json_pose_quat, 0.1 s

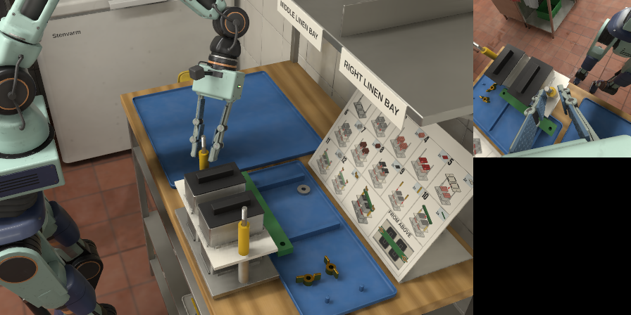R 406 -183 181, -36 -35 -86, -70 71 0, 30. Base. Camera 102 -1122 970, 29 72 -64, 93 -37 0
{"arm": {"position": [0.406, -0.183, 0.181], "rotation": [0.242, 0.366, -0.893, 0.099], "gripper": 0.030}, "base": [0.000, 0.000, 0.000]}

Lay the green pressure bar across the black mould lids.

{"arm": {"position": [0.406, -0.183, 0.197], "rotation": [0.241, 0.367, -0.893, 0.098]}}
